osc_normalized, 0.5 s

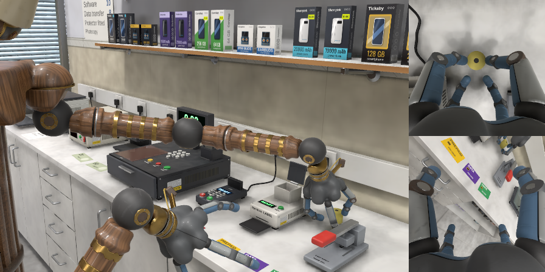R 651 -164 1009, 56 55 -62, 75 -65 10, 195, tips 0 -110 179, 109 0 179, 0 109 179, -109 0 179. L 1018 248 916, 35 32 -88, 94 -10 33, 56, tips 0 40 178, 41 -2 178, 0 -36 177, -36 0 177. Camera 688 -1036 1531, -8 96 -26, 100 8 0

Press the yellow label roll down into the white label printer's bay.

[0.000, 0.000, 0.000, 0.000, 0.000, 0.000, -1.00, 0.000, 0.000, 0.000, 0.000, 0.000, 0.000, 0.000, 0.000, 0.000, 0.000, 0.000, 0.000, -0.037, -0.004, 0.526, 0.003, 0.002, 0.013, 0.45, 0.000, 0.000, 0.000, 0.000, 0.000, 0.000, 0.000, 0.000, 0.000, 0.000, 0.000, 0.000]
